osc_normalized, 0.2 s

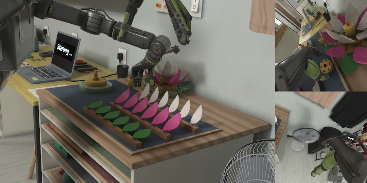R 422 -379 386, 0 -1 -100, 100 0 0, 96, tips 15 -12 123, 21 106 124, 4 106 125, -13 107 122, -28 104 102. L 493 399 55, -2 0 -100, 53 -85 -1, 73, tips 15 -4 125, 24 -90 126, 6 -93 126, -10 -40 66, -21 -39 59. Base. Camera 334 -1085 493, 9 95 -29, 100 -8 4

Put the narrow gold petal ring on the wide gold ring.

[0.000, 0.000, 0.000, 0.000, 0.000, 0.000, -1.00, 0.000, 0.000, 0.000, 0.000, 0.000, 0.000, 0.000, 0.000, 0.000, 0.000, 0.000, 0.000, 0.000, 0.000, 0.000, 0.004, -0.007, -0.069, 0.000, 0.000, 0.000, -0.43, 0.000, -0.024, 0.000, 0.000, 0.013, 0.004, 0.000, 0.001, 0.000, 0.000, 0.000, 0.000, 0.000, 0.000, 0.000, 0.000, 0.000, 0.000]
